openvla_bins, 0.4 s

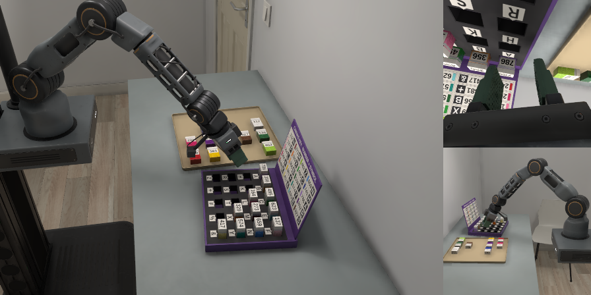R 44 27 1179, 49 72 50, -36 -35 86, 43. Base. Camera 804, 2 -81 -59

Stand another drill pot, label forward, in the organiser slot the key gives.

106 119 145 91 80 131 118 128 128 128
